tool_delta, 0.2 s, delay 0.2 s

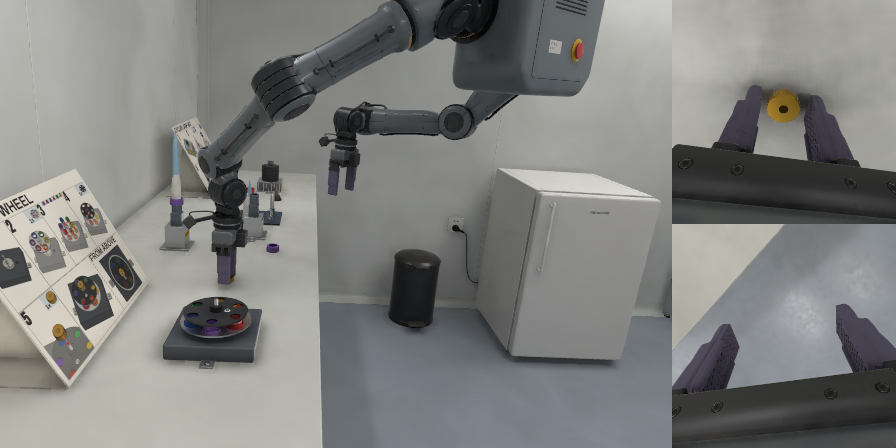R 40 349 1542, -3 100 -1, 50 2 87, 94. L -231 493 1157, 0 100 0, 6 0 100, 43. Base. Camera 513, 2 29 96, 100 -7 0

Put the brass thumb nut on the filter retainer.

R500500500 L500500505500500500460 B500500500
